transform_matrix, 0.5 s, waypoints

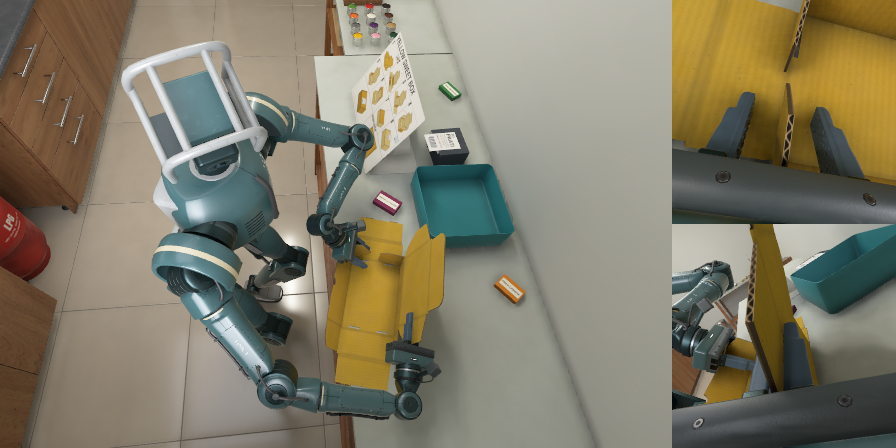R 555 -159 141, -5 100 1, 96 5 -28, 2. L 411 42 24, 68 3 -74, 4 -100 0, 50. Base. Camera 365 -499 1142, -5 49 -87, 98 20 6
right matrix: 0.280 0.959 -0.045 0.555 0.002 0.046 0.999 -0.159 0.960 -0.280 0.011 0.141; gripper: 0.002
left matrix: 0.736 0.040 0.676 0.411 0.026 -0.999 0.031 0.042 0.677 -0.005 -0.736 0.024; gripper: 0.050
base: 0.000 0.000 0.000

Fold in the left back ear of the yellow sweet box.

right matrix: 0.300 0.953 -0.049 0.554 0.016 0.046 0.999 -0.158 0.954 -0.300 -0.001 0.126; gripper: 0.000
left matrix: 0.737 0.041 0.675 0.453 0.027 -0.999 0.031 0.043 0.676 -0.005 -0.737 0.024
